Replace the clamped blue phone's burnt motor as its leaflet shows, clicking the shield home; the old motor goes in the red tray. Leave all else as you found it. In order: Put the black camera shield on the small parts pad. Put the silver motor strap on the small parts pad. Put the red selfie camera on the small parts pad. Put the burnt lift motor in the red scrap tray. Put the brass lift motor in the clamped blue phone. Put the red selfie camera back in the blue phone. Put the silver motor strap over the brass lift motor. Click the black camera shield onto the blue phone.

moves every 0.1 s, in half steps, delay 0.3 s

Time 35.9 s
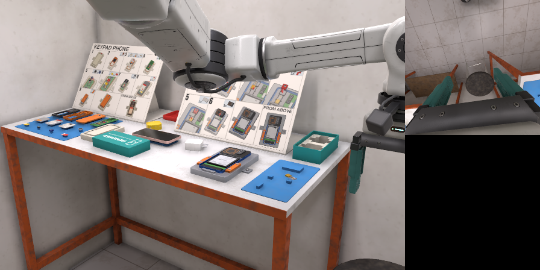C519 R571573390500600500417500556094e499524428

hold
B501501500
B504503500
B508506500
B511508500
B515511500
B519514500
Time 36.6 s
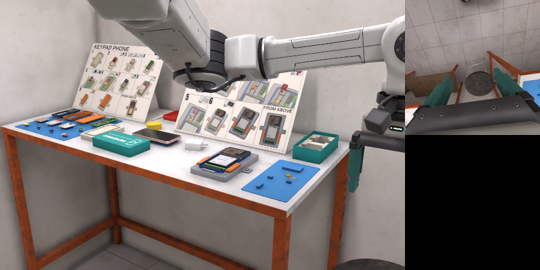C519 R571573391500600500417500555094e499524429

B522516500
B525519501
B528521501
B531523500
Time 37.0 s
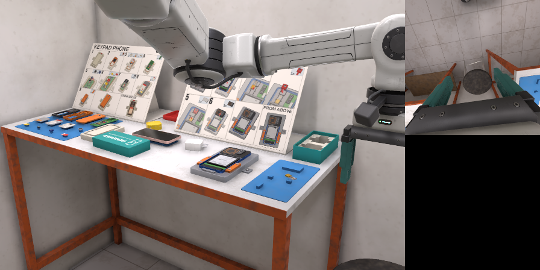C519 R571573400500600500417500555094e498524437

B533525500
B535526500
B537527500
B538529501
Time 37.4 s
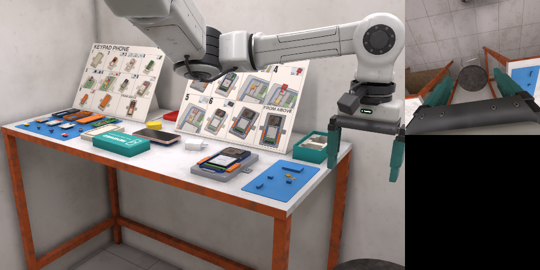C519 R570573416500600500417500555094e497524453

B539530501
B539529500
B539529500
B540530501
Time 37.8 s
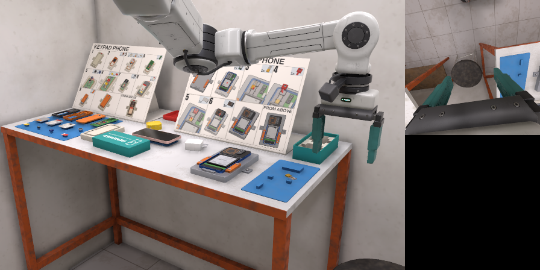C519 R568573437500600500417500555094e496524473

B539529501
B538528500
B536527500
B535526500
